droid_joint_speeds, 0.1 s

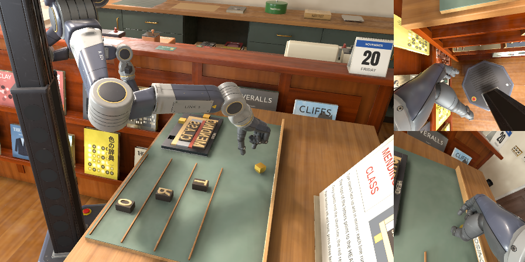R joints 65 64 -91 74 82 -47 -28, 560 -309 72, 2 1 -100, 85 53 2, 19, tips 15 23 124, 15 71 125, 7 44 74, -10 40 66, -22 39 59. L joints 20 -42 -15 125 0 -80 0, 164 126 -9, -52 -22 -82, -84 -4 54, 96, tips 15 12 123, 21 -106 124, 4 -106 125, -13 -107 122, -28 -104 102. Torso joints 673. Base. Camera 263 -1153 645, 13 85 -51, 99 -14 3

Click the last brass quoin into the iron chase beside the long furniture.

[-0.20, -0.03, 0.13, -0.52, 0.09, 0.04, -0.20, 0.80, 0.000, 0.000, 0.000, 0.000, 0.000, 0.000, 0.000, 0.000, 0.000, 0.000, 0.000, 0.000, 0.000, 0.000, 0.000, 0.00, -0.01, 0.01, 0.00, 0.01, 0.01, -0.01, 0.00, 0.000, 0.000, 0.000, 0.000, 0.000, 0.000, 0.000, 0.000, 0.000, 0.000, 0.000, 0.000, 0.000, 0.000, 0.000, 0.001, 0.000, 0.000, 0.00]
